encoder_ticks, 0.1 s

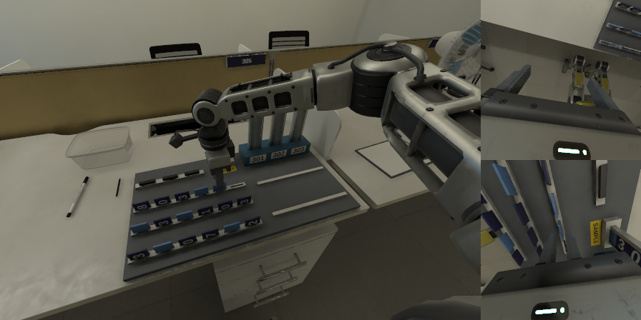R joints 95 22 -109 86 97 -74 -28, 479 -79 69, 0 0 -100, 100 0 0, 18. L joints 143 79 -106 125 120 -113 50, 280 320 303, 0 0 -100, 0 -100 0, 110. Torso joints 320. Base. Head -18 42. Camera 120 -26 460, 71 -23 -67, -31 -95 0
3134,2296,813,3023,3148,1204,1733,18,3673,2948,838,3468,3410,762,2622,110,320,0,0,2048,1844,2526

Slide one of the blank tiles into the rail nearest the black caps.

3126,2296,810,3022,3140,1212,1734,18,3673,2947,838,3468,3410,762,2622,110,320,0,0,2048,1844,2526
